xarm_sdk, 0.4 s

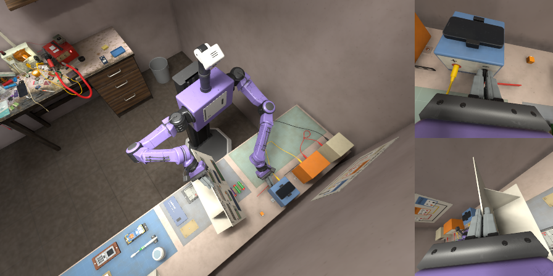R 484 -369 390, 81 8 -58, -27 -82 -50, 7. L 679 -43 57, 75 -8 -66, -11 -99 -1, 9. Base. Camera 663 -489 1363, -35 26 -90, 68 73 -5
right.set_servo_cartesian([484.5, -369.2, 390.3, -139.1, -40.1, -47.3])
right.set_gripper_position(62)
left.set_servo_cartesian([679.2, -43.2, 56.6, -179.5, -48.7, -6.7])
left.set_gripper_position(84)
base.move(0.0, 0.0, 0.0)

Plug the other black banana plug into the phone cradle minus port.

right.set_servo_cartesian([484.3, -369.3, 390.8, -138.9, -40.1, -47.5])
right.set_gripper_position(2)
left.set_servo_cartesian([678.4, -43.9, 55.2, -179.5, -48.7, -6.7])
left.set_gripper_position(327)
base.move(-0.1, 0.0, 0.0)
